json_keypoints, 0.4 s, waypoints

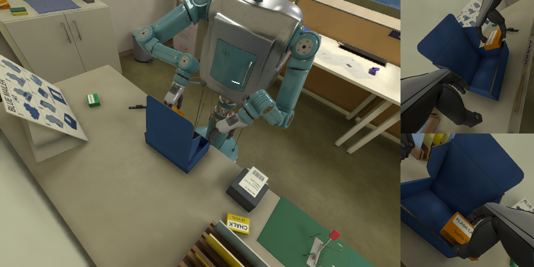R 430 -96 126, 0 0 -100, 100 -2 1, 53, tips 15 13 124, 21 81 125, 4 81 125. L 424 152 142, 0 0 -100, -81 58 0, 60, tips 15 -9 125, 21 -84 126, 4 -84 125. Base. Camera 902 276 728, -58 -27 -77, -56 81 15
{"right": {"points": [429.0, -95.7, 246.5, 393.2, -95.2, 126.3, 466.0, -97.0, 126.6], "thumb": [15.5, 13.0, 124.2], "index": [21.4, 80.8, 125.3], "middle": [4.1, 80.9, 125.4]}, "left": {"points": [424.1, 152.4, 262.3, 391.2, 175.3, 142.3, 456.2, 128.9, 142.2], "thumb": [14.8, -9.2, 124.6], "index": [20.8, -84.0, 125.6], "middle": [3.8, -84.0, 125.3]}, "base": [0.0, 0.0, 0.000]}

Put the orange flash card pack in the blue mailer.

{"right": {"points": [468.4, -56.6, 197.5, 440.1, -56.0, 77.3, 498.3, -57.3, 77.7], "thumb": [16.2, 28.0, 122.2], "index": [21.2, 70.4, 124.2], "middle": [4.1, 73.5, 124.2]}, "left": {"points": [423.9, 152.5, 262.2, 391.0, 175.3, 142.2, 456.2, 128.7, 142.2], "thumb": [15.0, -9.4, 124.6], "index": [20.7, -84.2, 125.6], "middle": [3.8, -84.2, 125.3]}, "base": [0.1, 0.0, 0.000]}
